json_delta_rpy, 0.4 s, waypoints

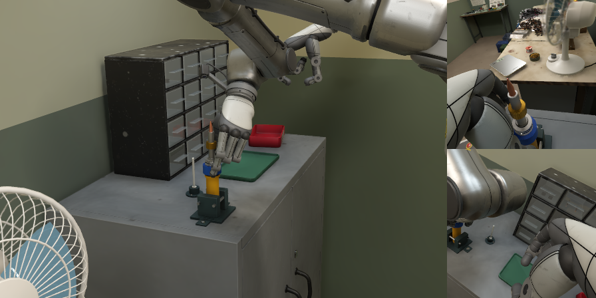R 497 -92 1136, -9 23 -97, 93 37 0, 15, tips 16 28 122, 17 73 124, 6 47 80, -11 44 71. L 551 170 1009, 28 26 -92, 68 -73 0, 30, tips 13 -19 134, 16 -83 135, 7 -47 80, -11 -43 72. Base. Camera -66 1000 1364, 55 -78 -30, -82 -57 -2

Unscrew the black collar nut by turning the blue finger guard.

{"right": {"position": {"x": -0.4, "y": -0.4, "z": 0.2}, "rotation": {"roll": -0.1, "pitch": 0.0, "yaw": 0.0}, "thumb": {"thumb_x": -0.4, "thumb_y": -0.1, "thumb_z": -0.3}, "index": {"index_x": -0.3, "index_y": 0.0, "index_z": 0.0}, "middle": {"middle_x": -0.1, "middle_y": 0.1, "middle_z": 0.2}, "ring": {"ring_x": 0.0, "ring_y": 0.7, "ring_z": -0.1}}, "left": {"position": {"x": -0.9, "y": 0.6, "z": -0.6}, "rotation": {"roll": -0.4, "pitch": 0.0, "yaw": -37.8}, "thumb": {"thumb_x": -0.1, "thumb_y": -0.4, "thumb_z": 0.3}, "index": {"index_x": 0.4, "index_y": -0.7, "index_z": -0.1}, "middle": {"middle_x": 0.0, "middle_y": 0.0, "middle_z": 0.1}, "ring": {"ring_x": 0.0, "ring_y": 0.0, "ring_z": 0.1}}, "base": {"forward": -0.1, "left": -0.1, "turn_left": 0.0}}
